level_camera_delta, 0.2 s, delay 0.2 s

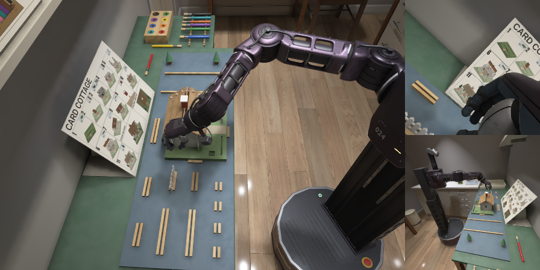R -115 714 499, -10 100 1, -99 -10 6, 15, tips 12 26 105, 20 53 105, 5 53 105, -8 34 55, -18 33 50. Base. Camera 877, -4 80 60, 100 5 0

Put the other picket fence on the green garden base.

R478550467500500501501t500500500m500500500r500500499l500500500 B500500500
